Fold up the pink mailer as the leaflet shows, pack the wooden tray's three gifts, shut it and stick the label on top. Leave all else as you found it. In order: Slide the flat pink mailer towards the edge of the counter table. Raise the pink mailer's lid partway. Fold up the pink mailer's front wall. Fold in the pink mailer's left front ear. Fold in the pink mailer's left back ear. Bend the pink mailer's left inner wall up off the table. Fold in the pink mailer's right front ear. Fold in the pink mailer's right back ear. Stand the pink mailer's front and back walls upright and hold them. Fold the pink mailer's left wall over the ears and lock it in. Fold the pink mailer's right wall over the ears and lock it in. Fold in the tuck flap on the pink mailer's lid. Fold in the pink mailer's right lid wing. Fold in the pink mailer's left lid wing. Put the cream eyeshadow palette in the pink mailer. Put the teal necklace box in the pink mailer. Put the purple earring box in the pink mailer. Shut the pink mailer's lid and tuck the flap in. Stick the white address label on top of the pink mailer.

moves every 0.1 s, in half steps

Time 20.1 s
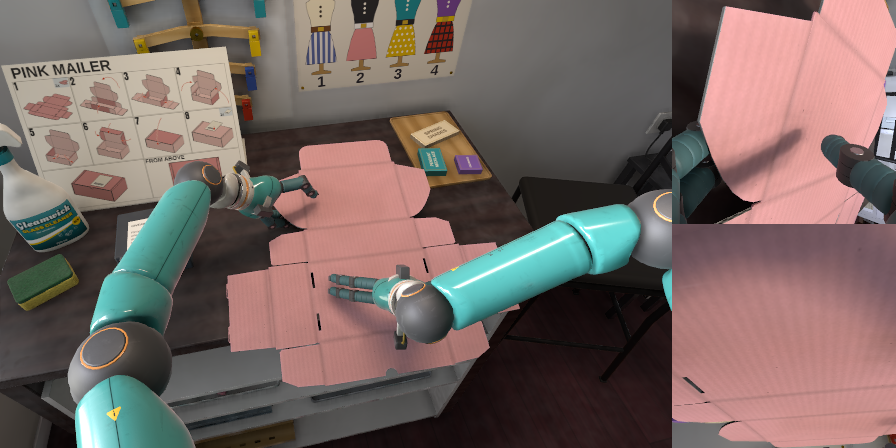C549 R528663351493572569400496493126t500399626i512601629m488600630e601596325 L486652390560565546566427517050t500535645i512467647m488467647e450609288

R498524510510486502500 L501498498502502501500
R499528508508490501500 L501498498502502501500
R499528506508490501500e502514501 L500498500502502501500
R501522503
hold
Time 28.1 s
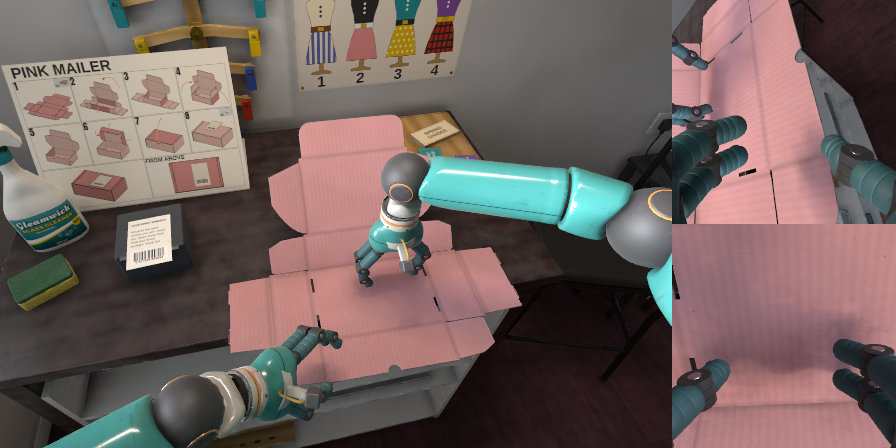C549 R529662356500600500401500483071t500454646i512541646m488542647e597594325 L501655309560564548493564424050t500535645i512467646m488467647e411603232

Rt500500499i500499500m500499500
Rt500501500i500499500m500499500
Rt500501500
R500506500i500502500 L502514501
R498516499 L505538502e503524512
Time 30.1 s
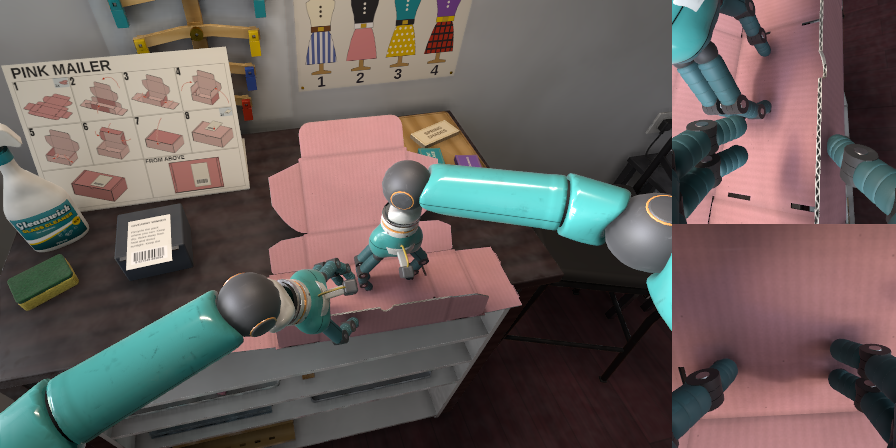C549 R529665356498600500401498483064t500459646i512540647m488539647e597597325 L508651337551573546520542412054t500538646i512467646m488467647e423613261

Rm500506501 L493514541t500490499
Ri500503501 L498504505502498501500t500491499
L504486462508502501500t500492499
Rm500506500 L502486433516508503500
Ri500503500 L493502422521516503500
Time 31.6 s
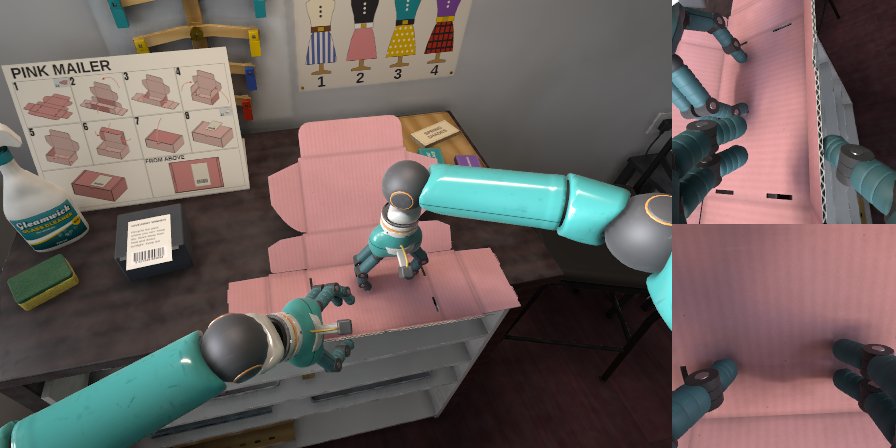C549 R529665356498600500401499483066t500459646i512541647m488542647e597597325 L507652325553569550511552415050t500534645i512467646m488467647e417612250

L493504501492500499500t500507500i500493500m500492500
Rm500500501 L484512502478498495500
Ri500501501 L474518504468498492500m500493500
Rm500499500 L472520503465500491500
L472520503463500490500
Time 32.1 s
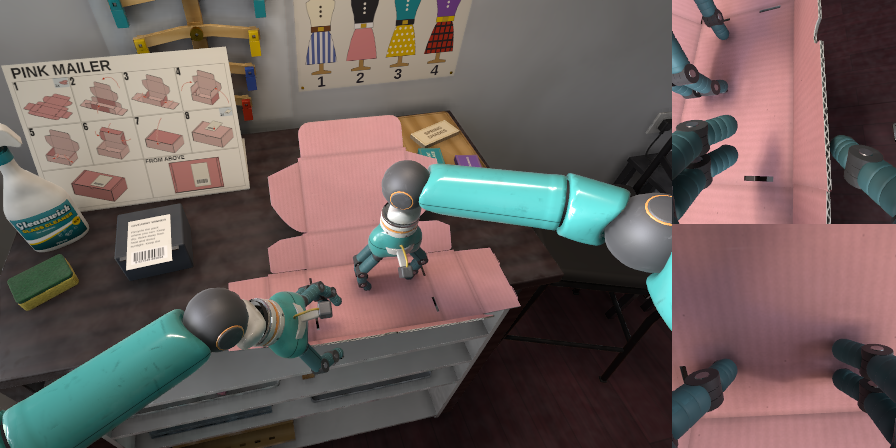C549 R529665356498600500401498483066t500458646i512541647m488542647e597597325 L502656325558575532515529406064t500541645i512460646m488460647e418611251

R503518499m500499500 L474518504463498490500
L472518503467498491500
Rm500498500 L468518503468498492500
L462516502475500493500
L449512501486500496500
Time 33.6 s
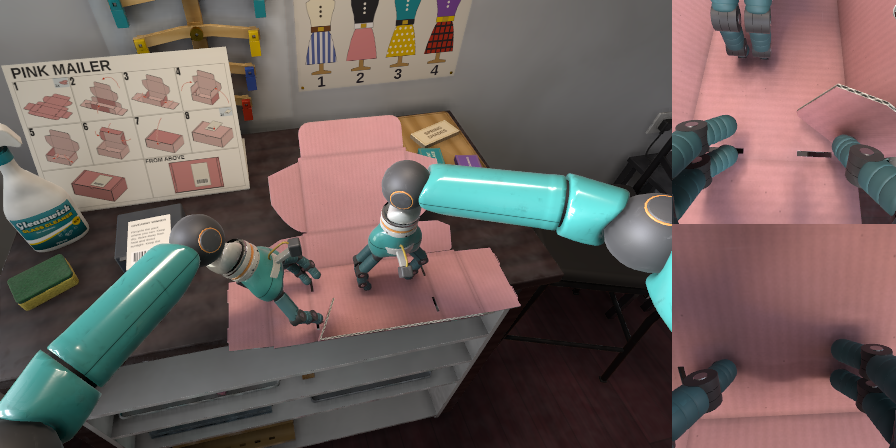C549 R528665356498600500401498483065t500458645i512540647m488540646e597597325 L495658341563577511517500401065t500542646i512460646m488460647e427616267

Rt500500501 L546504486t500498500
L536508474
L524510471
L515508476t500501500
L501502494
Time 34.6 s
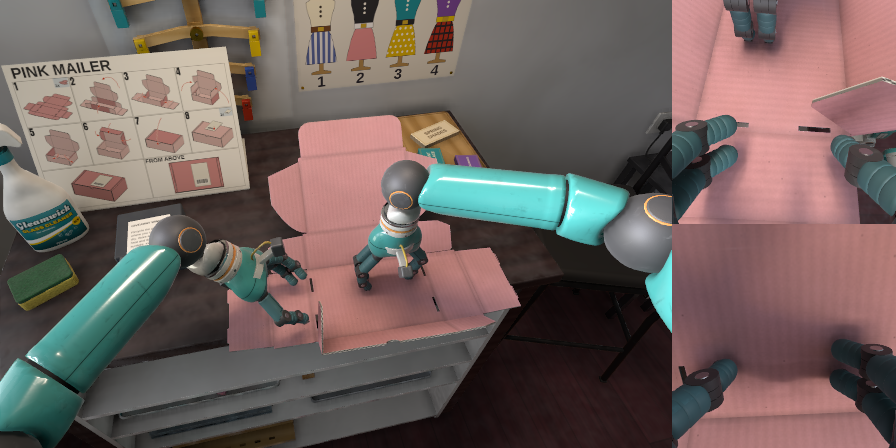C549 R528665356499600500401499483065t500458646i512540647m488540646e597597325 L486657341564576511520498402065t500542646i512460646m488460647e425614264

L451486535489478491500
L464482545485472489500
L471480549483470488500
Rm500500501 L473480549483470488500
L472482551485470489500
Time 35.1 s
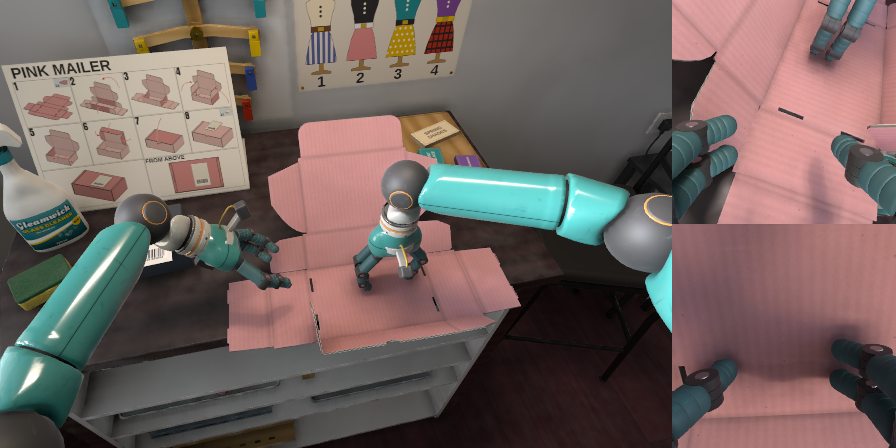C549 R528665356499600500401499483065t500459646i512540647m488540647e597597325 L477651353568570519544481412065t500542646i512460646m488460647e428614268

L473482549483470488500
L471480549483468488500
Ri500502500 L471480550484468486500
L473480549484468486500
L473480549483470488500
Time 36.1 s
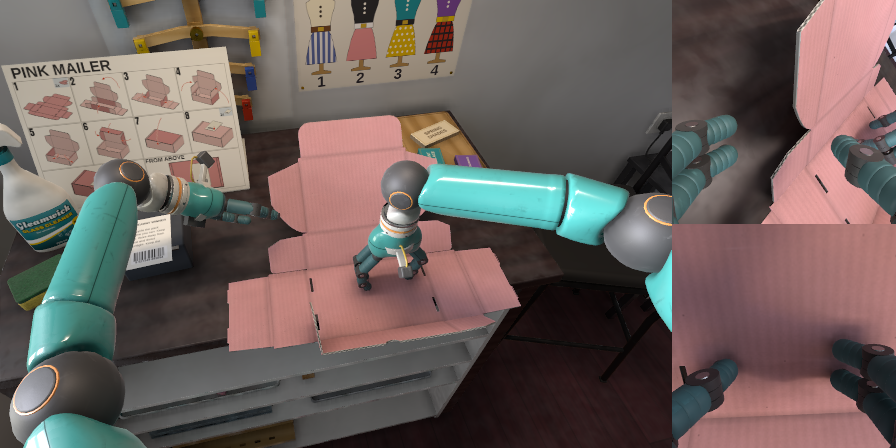C549 R528665356499600500401499483065t500459646i512541646m488540646e597597325 L468643375569563535571449451065t500542646i512460646m488460647e439610281

hold
Rm500501501
Ri500502501
Rt500499500 L499502502
L498504504
hold
Ri500501501
Rm500501501
hold
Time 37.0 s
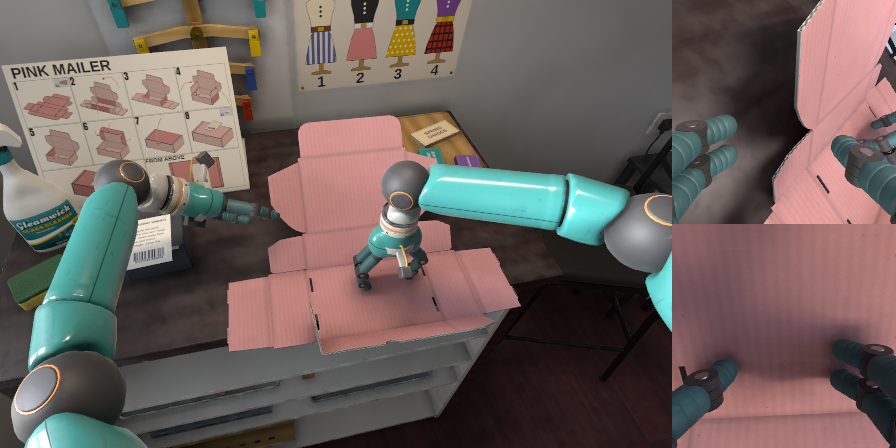C549 R528665356498600500401498483065t500459645i512541646m488540646e597597325 L468644375569563535571450451065t500542646i512460646m488460647e440610281

L506502507495494498500
L520506518487482494500e506494505
L540510527484478491500e511496509
Ri500501501m500502501 L559508525488484492500
Rt500499500 L571508519493492497500
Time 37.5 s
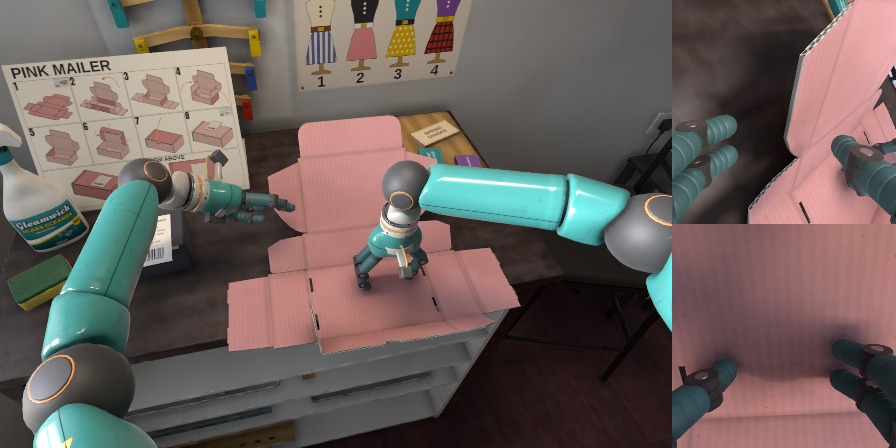C549 R528665356498600500401498483065t500458645i512541646m488540647e597597325 L476645379568563538574442466065t500542646i512460646m488460647e442610283

L572498515500500500500
L559498505507508503500
L534496493514518508500
L512492483519526511500
Ri500501501 L505492480521528512500
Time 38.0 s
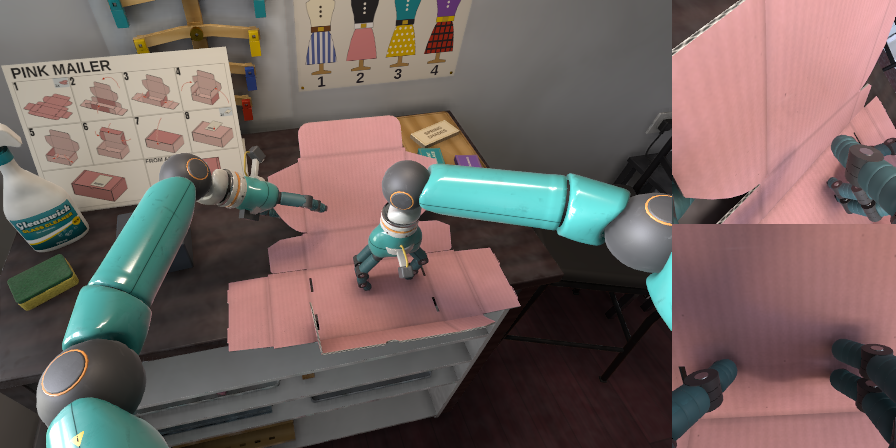C549 R528665356498600500401498483065t500458645i512541647m488540647e597597325 L489644379568564535572449453065t500542646i512460646m488460647e443610284

L504494477522528510500
L504496471522530510500
L503498464522530510500
Rm500503501 L501500459521528507500
L497506457521530507500
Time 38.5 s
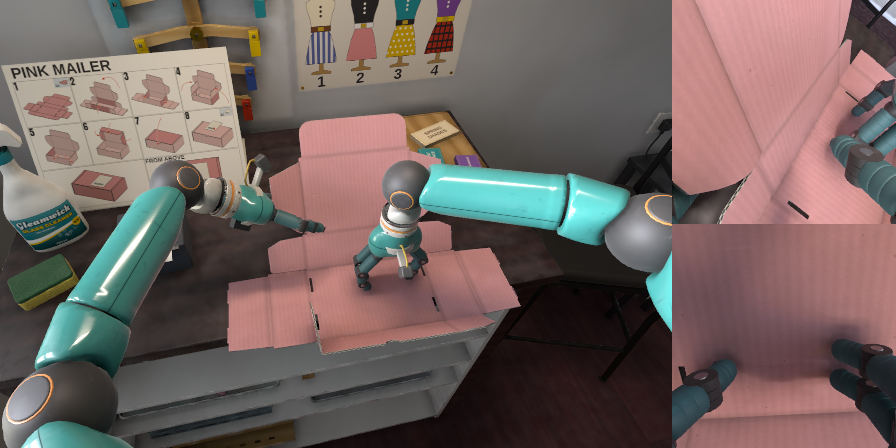C549 R528665356498600500401498483065t500458645i512540647m488540647e597597325 L489642369571563531560469426066t500542646i512458646m488460647e437612278

Rt500499501 L495508458520530509500e476502476
L491512467517530512500i500502501
L483520479513530515500
L480530491512530517500
Rm500503500 L478530495511530518500i500502500
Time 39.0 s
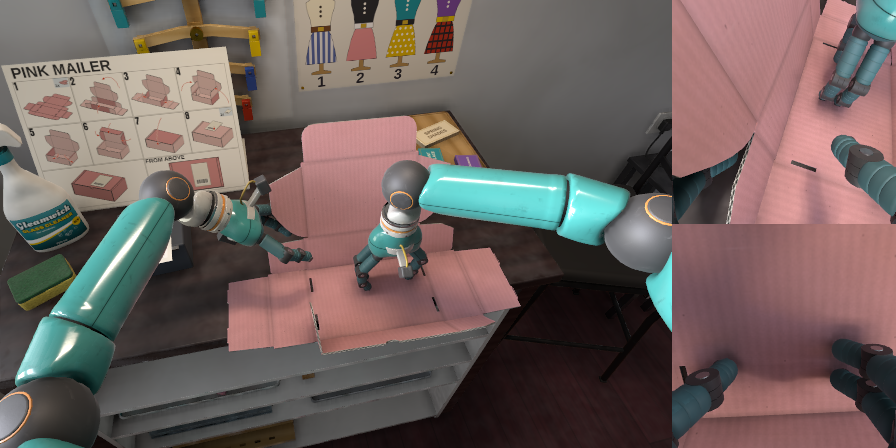C549 R528665356498600500401498483065t500459646i512541647m488540647e597597325 L486647361570568520538488408065t500542646i512459647m488460647e434612276

L477530496511530518500
L476530496510528518500i500500499
Rt500498500 L478536490507522514500
L480542480505512509500
L489538466
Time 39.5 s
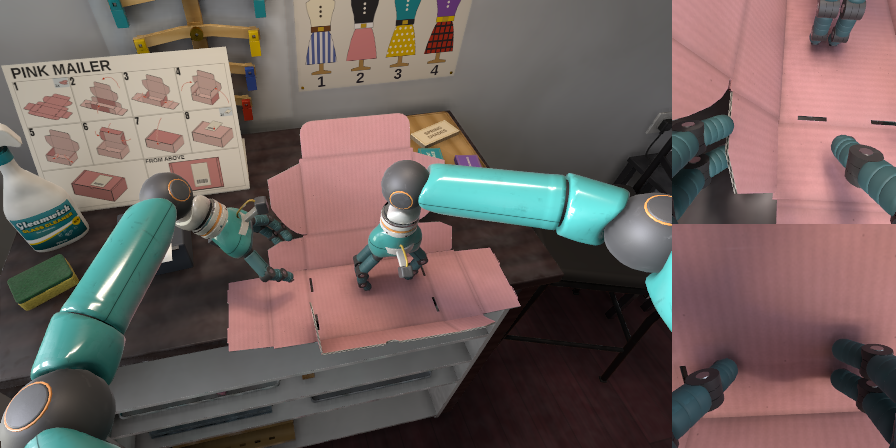C549 R529665356498600500401499483065t500459646i512541647m488541647e597597325 L480655358564576512518501402068t500542646i512455646m488458647e436614277

L500530447
L517518442i500510501m500503500e464502459
L540506455i500516502m500505500
L560506474i500521502
Rt500502500m500501501 L573512494491504500500i500525502m500506500
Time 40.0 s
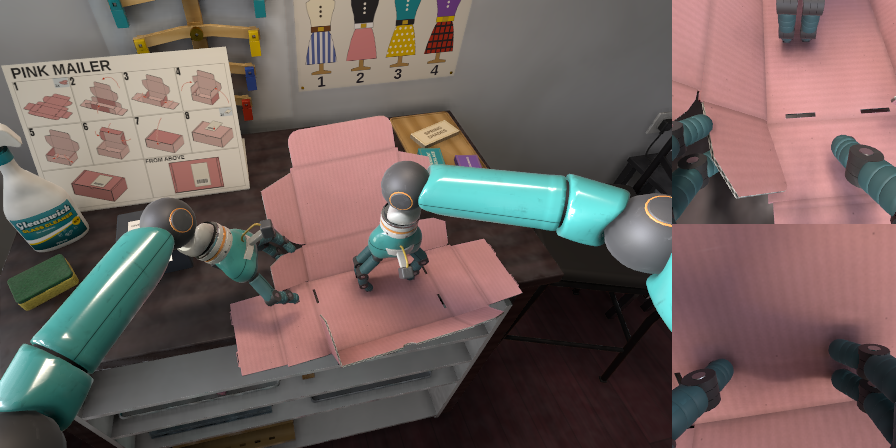C549 R529665355499600500402499483066t500456646i512537646m488540646e597597325 L484655349563576516520504402074t500542646i512444645m488458647e428614268

Ri500505501m500502501 L578516507i500528501
Rt500503499i500508501 L573520518i500531501
Rt500504499i500510501m500506501 L559526525i500532500
Ri500511501m500508501 L549530529i500532500m500501500
Rt500502500i500512501m500510501 L538526524i500531499m500498500
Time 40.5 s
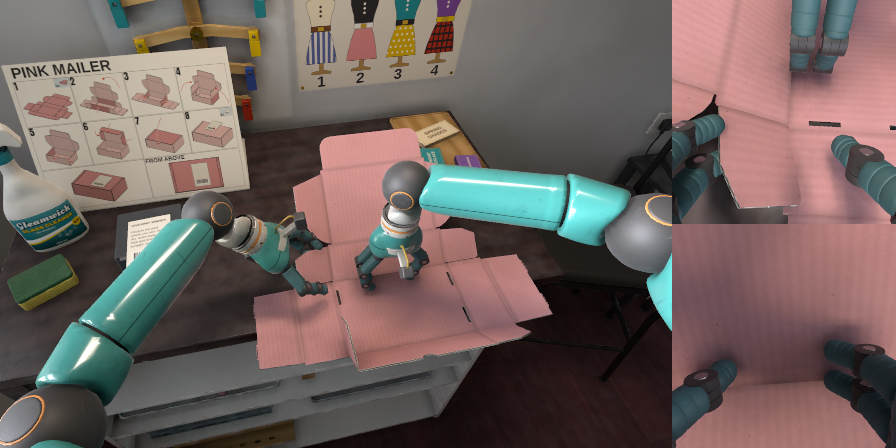C549 R529665355499600500401499483059t500459645i512535646m488535646e597597325 L496658356563576515521502402067t500542646i512453646m488462647e436616276

Rt500500501i500513501m500511501 L526516505i500530498
Rm500512502 L506506481i500528497m500498500
Rt500498501i500513502m500512502 L482492457m500498500
Ri500512501m500512501 L456492447i500530496e456488460
Rt500498500m500511501 L431502453i500530495e457488459
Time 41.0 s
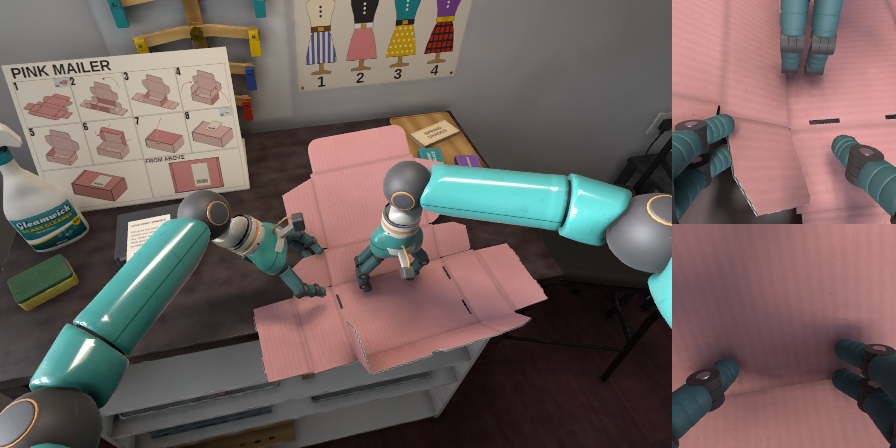C549 R529665355498600500402498482068t500459646i512544647m488544647e597597325 L493656351563576514518502402065t500542646i512460648m488459647e432615273

Ri500506500m500505500 L420508459e463494457
Rt500498500i500504501m500503501 L423510452m500501500e462494448
Ri500502501m500500501 L443512452i500514496
Ri500501501m500499501 L473500477i500501499
Ri500500501m500498500 L493502497i500483503
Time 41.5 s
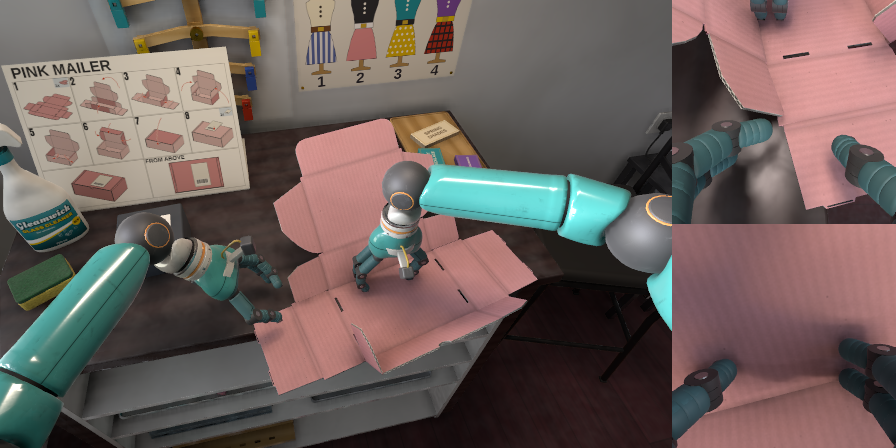C549 R529665355498600500402498482071t500458646i512545647m488546647e597597325 L477657341563576511517500402053t500542646i512484643m488460647e423613261

Rm500497500 Li500478504
Ri500499500m500496500 Li500479503
Ri500498500m500495500
R504516502i500498500m500494500 Lt500501500i500492500m500498500
R505500502i500497500m500493500 L497504501500494500500
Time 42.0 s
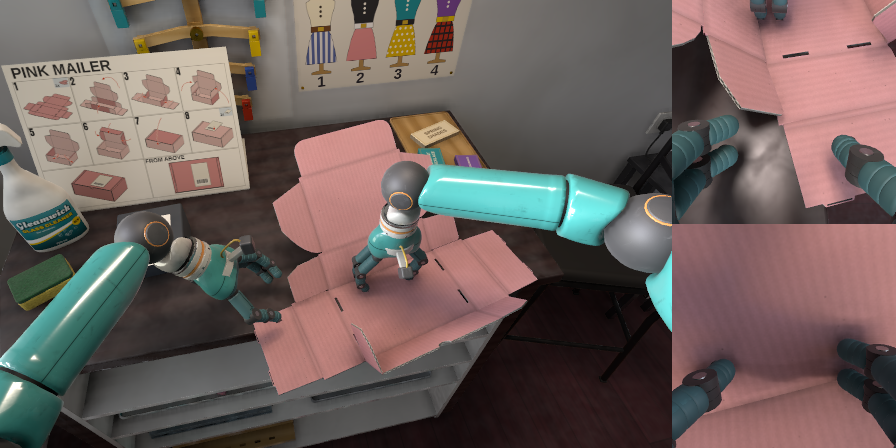C549 R528665355498600500402498482071t500457645i512544647m488545647e597597325 L477657341563577511517500401065t500542646i512460647m488460647e424613262

R509480504502502496500t500501500m500493500 L496504500500486500500
R520470509511496500500i500497500m500494500 L494502499500484500500t500501500
R538476513522490505500t500501500i500498500m500499500 L493504497500484500500
R553490518527488508500m500501500 L494506495500482500500
R559494520527486508500e585480497 L495506498500482500500
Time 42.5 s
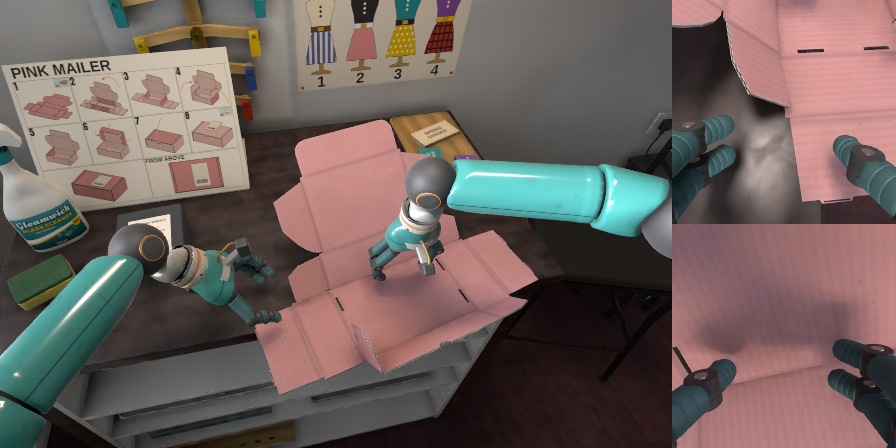C549 R536659359495599514403499477065t500458646i512541647m488539647e609592325 L475657341561577520532500405068t500543646i512458647m488458647e420612257

R559494520529486509500e586480490 L492506499498484499500
R555496518526486510500m500501500e583488487 L495506498498484499500
R536496512517490506500 L496502498
hold
R499502502500500500500
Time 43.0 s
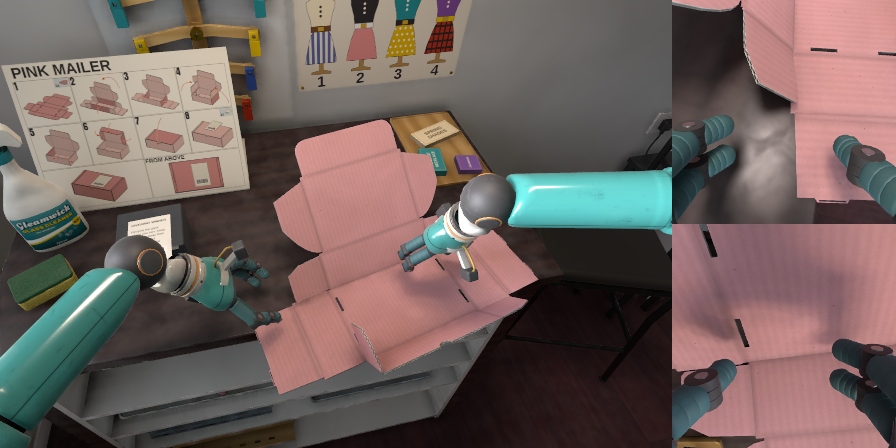C549 R548657363487594532406498467065t500458646i512541647m488540647e625589323 L474658340559577526541500409068t500543646i512458647m488458647e419611253

hold
hold
hold
R500504500 L500502500500498500500
L500504500
R500504500
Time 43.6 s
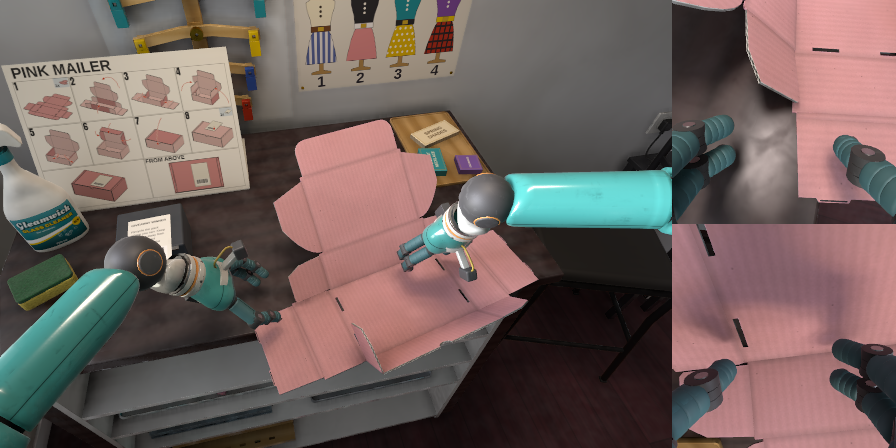C549 R547658363487594532405498467065t500458646i512541647m488540647e625589323 L474658340558577527542500409068t500543646i512458647m488458647e418611253

L501502498
hold
hold
Rt500493500i500507500m500508500
Rt500484500i500516500m500516500
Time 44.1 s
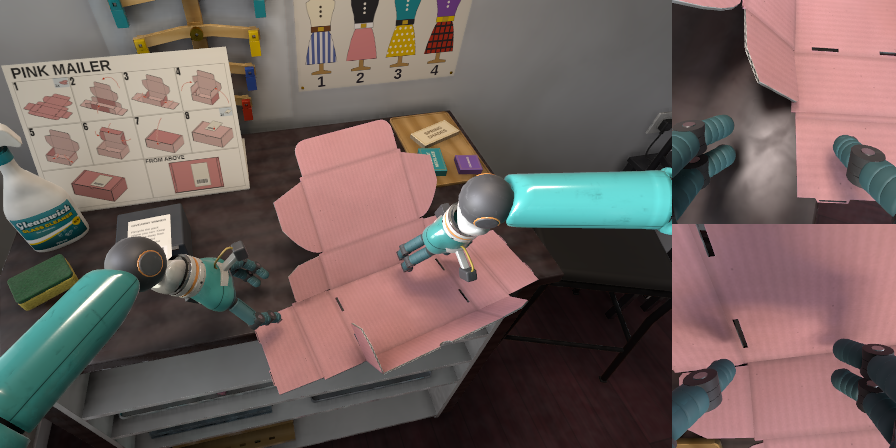C549 R547658363487594532405498467071t500455646i512543647m488543647e625589323 L474658340558577527542500409068t500543646i512458647m488458647e418611253

Rt500477500i500523500m500523500
Rt500473500i500527500m500527500
Rt500473496i500528495m500528495
Rt500475491i500528489m500528489
Rt500476485i500528484m500529484
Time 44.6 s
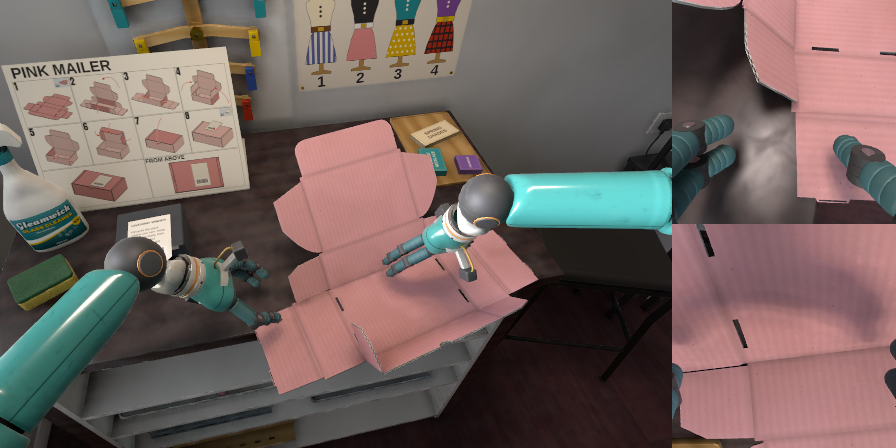C549 R547658363487594532405498467126t500417641i512583642m488582642e625589323 L474658340558577527542500409068t500543646i512458647m488458647e418611253

Rt500477483i500524485m500524485
Rt500484487
Rt500491492
Ri500502498
R500512500t500500499i500499500m500500499
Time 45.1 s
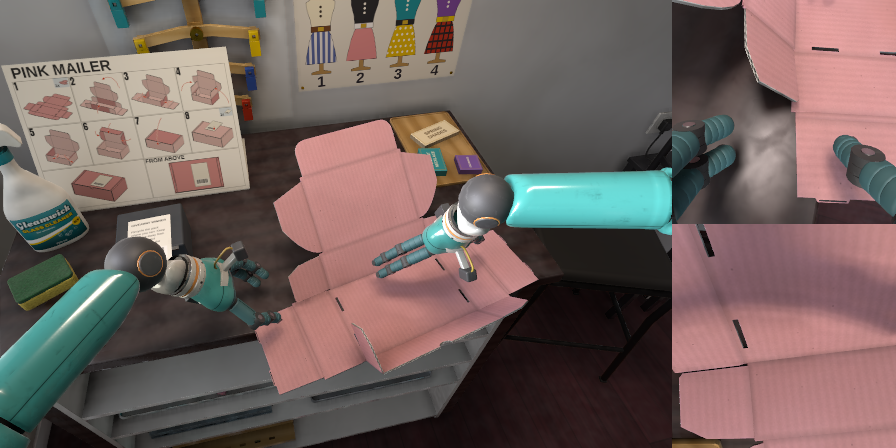C549 R547658363487594532405498467126t500398626i512602629m488602629e625589323 L474658340558577527542500409068t500543646i512458647m488458647e418611253

R500534500
R501546498
R500538500m500502499
R500528500
R500524500
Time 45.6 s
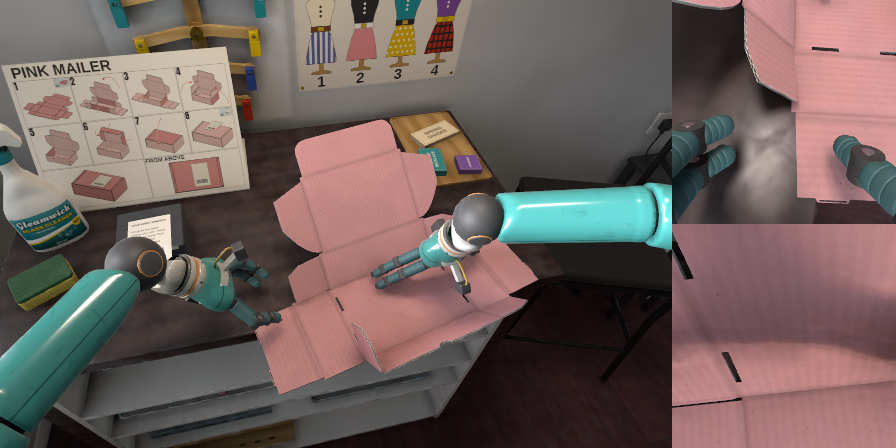C549 R547668363488594531405498468126t500399626i512601630m488601629e624594324 L474658340558577527542500409068t500543646i512458647m488458647e418611253

R500522500
R500522500
R503522499
hold
hold
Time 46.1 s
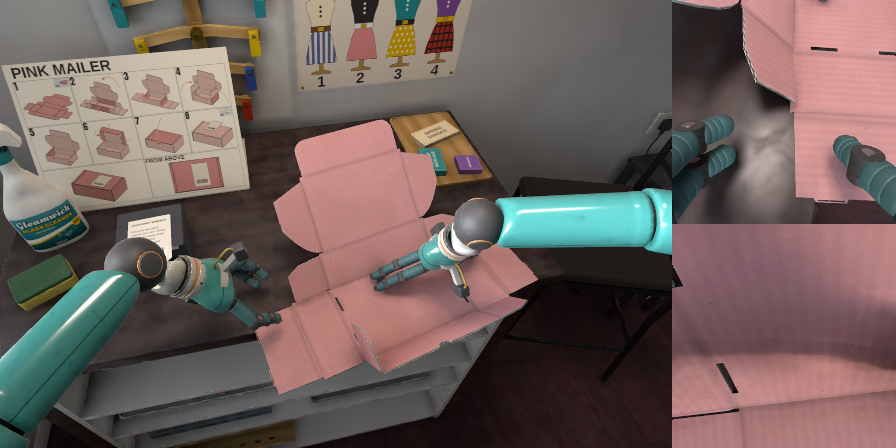C549 R547670363486594532406497467126t500398626i512602629m488601630e625596324 L474658340558577527542500409068t500543646i512458647m488458647e419611253

Rt500501501
hold
R496520498502504496500 L494500513500504500500
R487520499502512496500t500501502 L483500532500512500500
R481520498500520496500 L473502549500516500500
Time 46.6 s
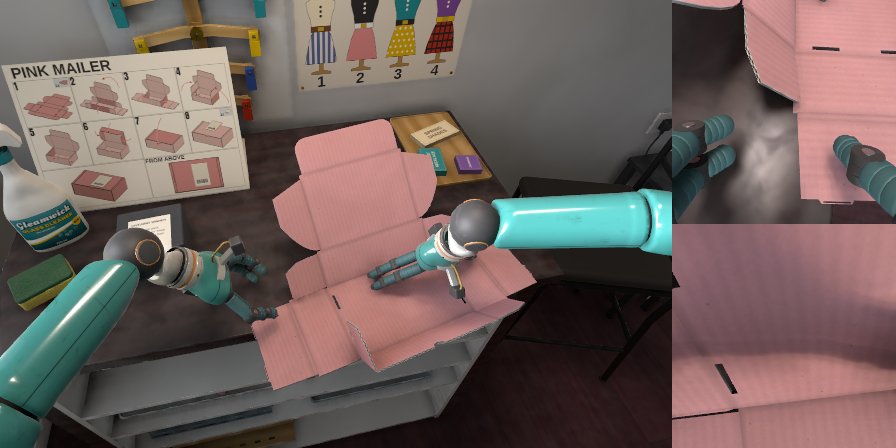C549 R546670363487594532404496472126t500398625i512602629m488601630e623596324 L472658344560577523537500407068t500543646i512458647m488458647e420613256

R477520498500524496500t500502502i500499501 L468504556500518500500
R474520499500526496500 L467506558502520501500
R473520497500526496500e449506506 L467504558502520501500
R479520497500522496500t500503503 L475502546500516500500
R488520497 L487500525
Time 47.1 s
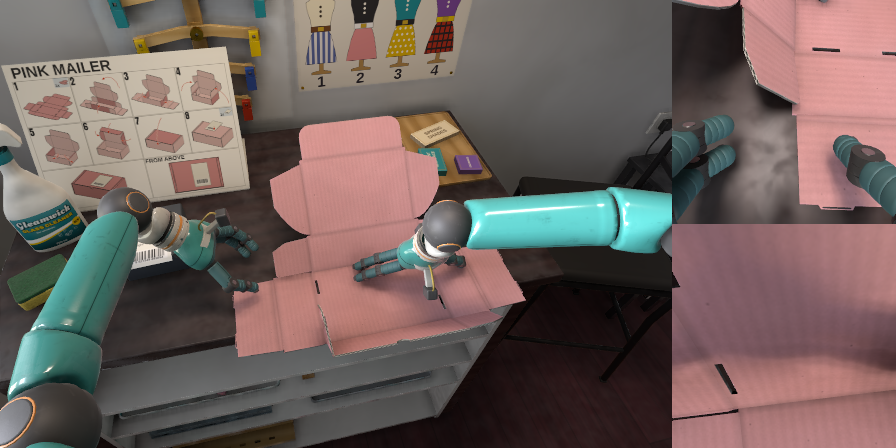C549 R540670363493594534401497490126t500398625i512602629m488601630e614596325 L464659357564576513520500402068t500543646i512458647m488458647e434615275

hold
R499520497t500504503
Ri500498502
Rt500504503 L497502503
Ri500497502 L500502504
Rt500503502i500498501m500501499 L522512510
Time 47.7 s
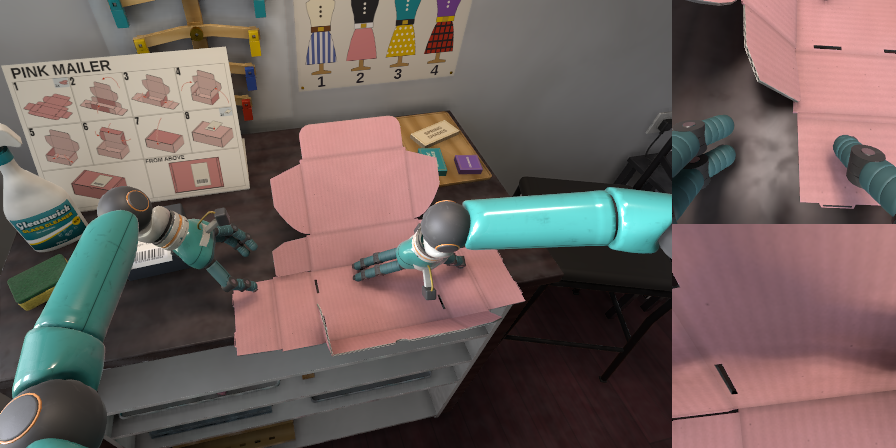C549 R540670363494594534401497490126t500398625i512602628m488601630e614597325 L464660357563576513521500402068t500543646i512458647m488458647e435615276

Rt500504503i500497502m500499501 L545520516
Rt500505504i500497503m500497502 L559518516499500502500
Rm500497502 L558508513e507500508
L548500495e493496492
Ri500496503 L534496474
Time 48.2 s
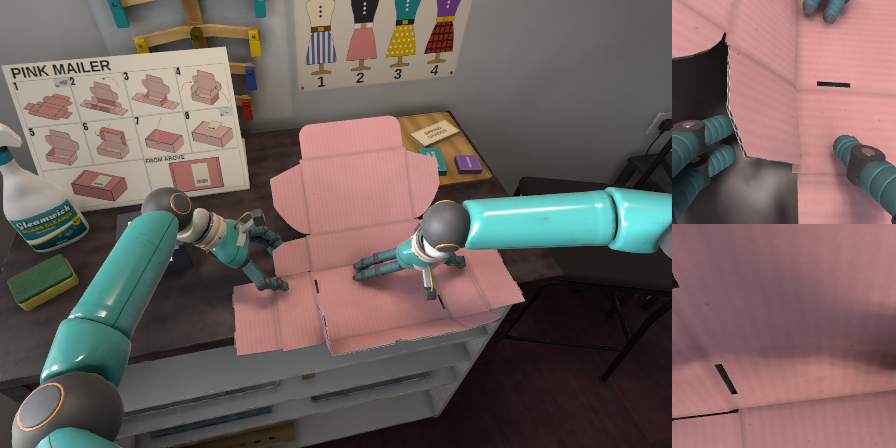C549 R540670363494594534401497490126t500398626i512603628m488599631e614597326 L478663359562577513521500402068t500543646i512458647m488458647e437616277

Rt500504503i500496503 L523488458
Rt500503503m500501500 L518486451
Ri500497502 L520482452
Ri500498502 L523486458
Ri500497502m500499500 L518492475i500503500
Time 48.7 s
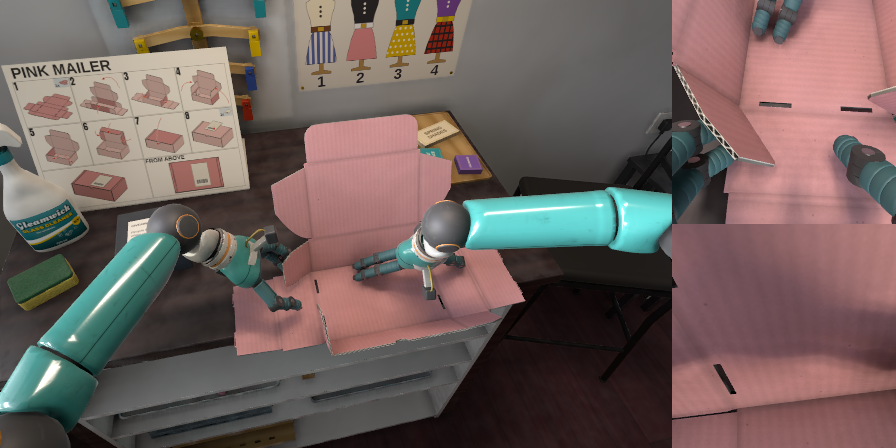C549 R540670363493594534401496490126t500398625i512602629m488600631e614597325 L485659347562577514521500402070t500543646i512455647m488458647e428615267

Rt500505504 Li500504500
Ri500496503m500499500 Li500505500
L499500502
Rt500504503i500498502m500501500 L502500501i500506500
Rm500501499 L523498502
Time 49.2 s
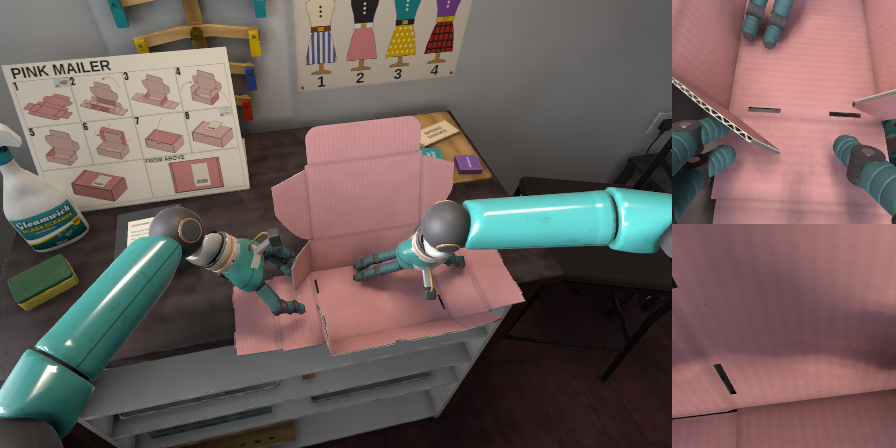C549 R540670363493594534401496490126t500398625i512602629m488599631e614597325 L486658346562577513521500402069t500543646i512456647m488458647e427615267

Rt500503502i500498501m500501499 L547496504
Rt500504503i500497502 L557496510i500504500
L555498518e523498528
Rt500503503 L542506528e527498532
L526512534
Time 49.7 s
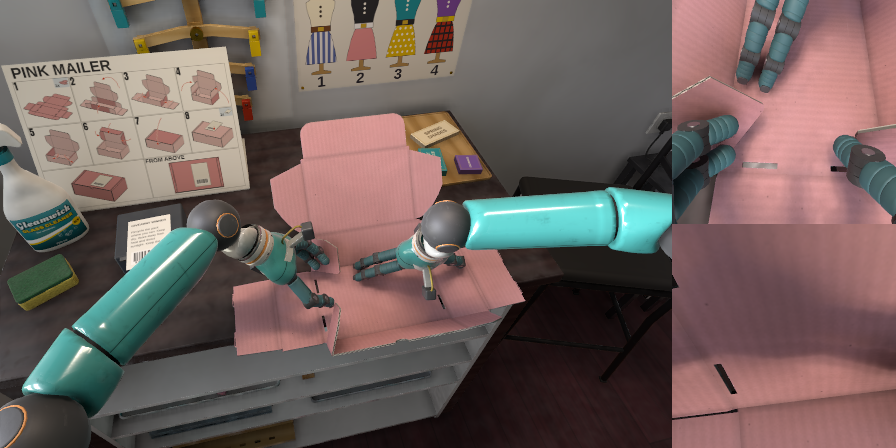C549 R540670363493594534401496490126t500398625i512602629m488599631e614597325 L499658349562577513521500402066t500543646i512461647m488458647e433615273

Rt500502502i500498501 L518514537i500499500
Ri500499501 L515514535i500498500
R501520498500504496500m500501499 L504508520i500497500m500498500
L492500499i500497500
R499520497 L470492475m500497500
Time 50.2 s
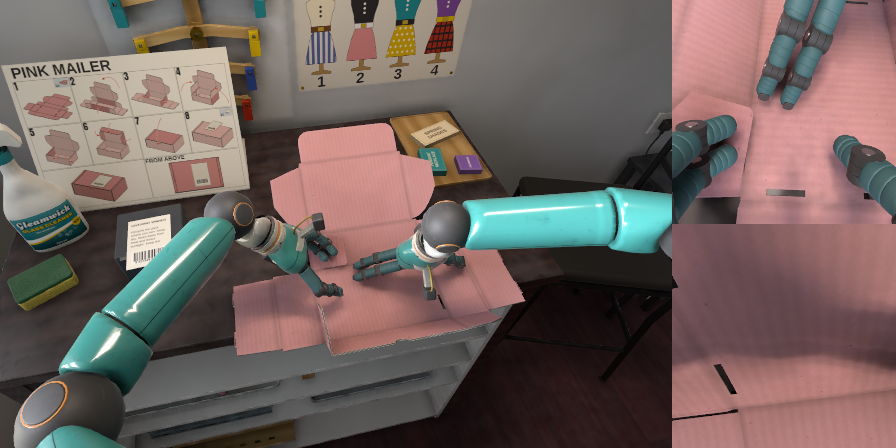C549 R540670363493594534401497490126t500398625i512602628m488599631e614597325 L501660355562577513521500402067t500543646i512459647m488459646e437616278

L452486461m500497500
L436488462i500499500
L426496469m500499500
L427500463m500501500
L436500453m500501500
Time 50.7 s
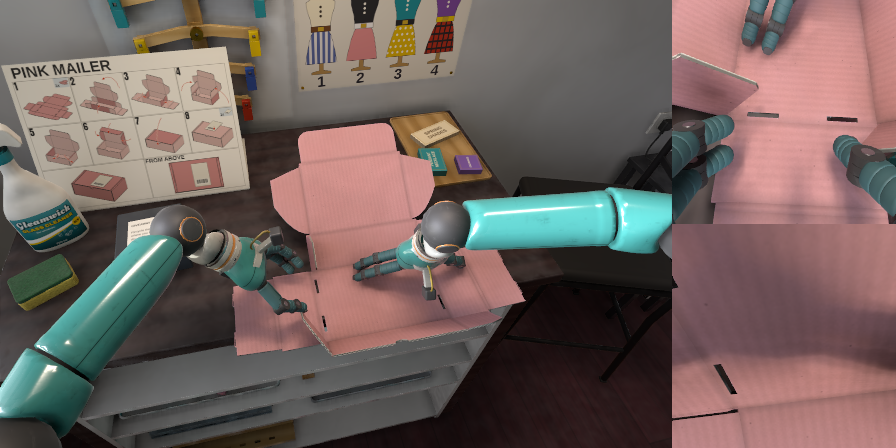C549 R540670363493594534401497490126t500398625i512602628m488599631e614597325 L485657344562577514521500402068t500543646i512458647m488457646e426614265

L460500467e473488462
L488500488
hold
hold
hold
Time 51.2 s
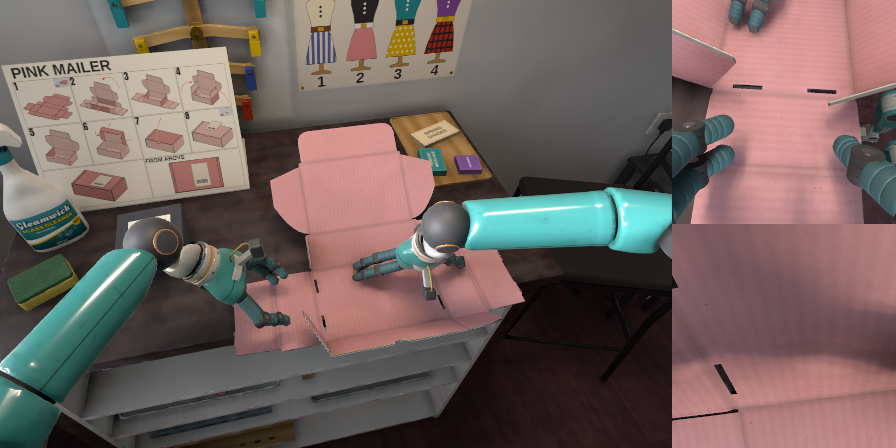C549 R540670363493594534401497490126t500398625i512602628m488599631e614597325 L480657339562577513521500402068t500543646i512458647m488457646e423613260

hold
L498502504
L496502505
hold
hold
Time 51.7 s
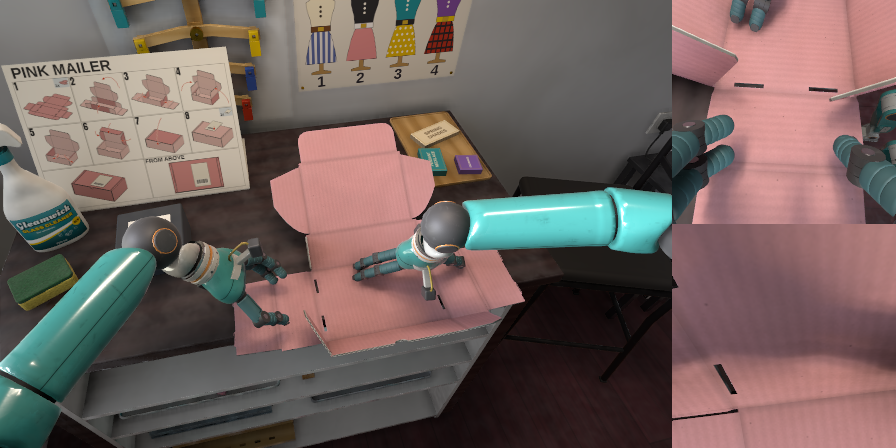C549 R540670363493594534401497490126t500398625i512602628m488599631e614597325 L479657340562577513521500402068t500543646i512458647m488457646e423613260

hold
L466500522501500498500t500495500i500505500m500505500
L437498542499496497500
L449498549494488493500t500495500i500505500m500505500
L475496550489480491500t500495500i500505500m500505500
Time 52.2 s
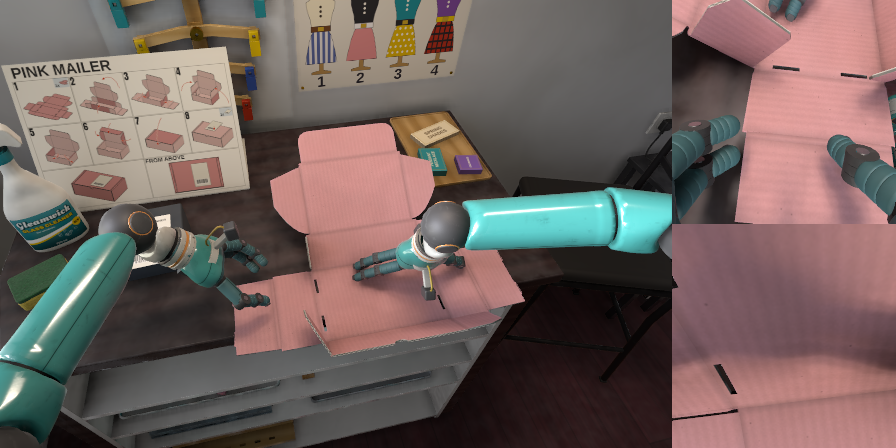C549 R539670363493594534401497490126t500398625i512602628m488599631e614597325 L470656347564575515525498403060t500539646i512462647m488461646e425614264

L490498550486474487500t500495500i500505500m500505500
L494498552486470487500t500497500i500502500m500502500
L497498551486470487500t500490498i500508499m500508499
L498496552486470487500t500497500i500502500m500502500
L498496552486470487500t500492498i500506499m500506499
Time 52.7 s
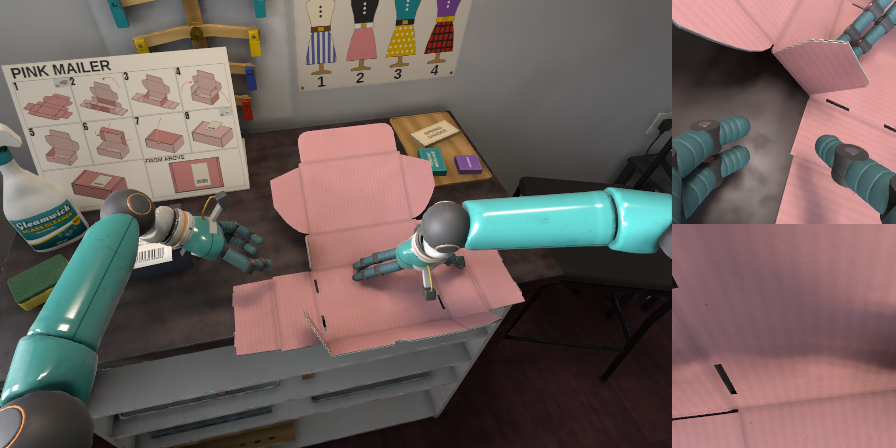C549 R540670363493594534401497490126t500398625i512602628m488599631e614597325 L469654362569569524550479416045t500530645i512469646m488468646e432615273

L497498551484470486500t500504501i500498501m500499501
L497498551483470488500i500498500
L499498550485470489500t500505501
L508498550488472488500
L520500544491478491500m500499500
